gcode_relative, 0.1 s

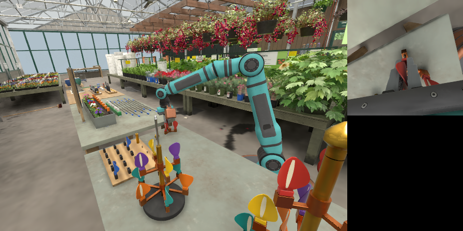R 248 -667 61, -5 3 -100, -84 54 6, 9. Base. Camera 1072 18 509, -75 -56 -35, -58 81 -5

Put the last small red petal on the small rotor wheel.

G91 G1 X-0.6 Y0.1 Z-4.3 A0.0 B0.0 C0.0 S0.5
